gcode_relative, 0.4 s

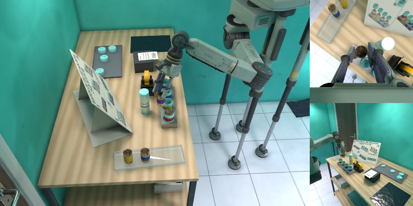R 725 186 188, 41 14 -90, 31 -95 -1, 36. Base. Camera 1075 1052 1031, -25 -67 -70, -93 36 -2

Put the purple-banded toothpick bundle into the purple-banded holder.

G91 G1 X-51.3 Y-78.2 Z1.9 A0.0 B0.0 C-4.3 S26.9
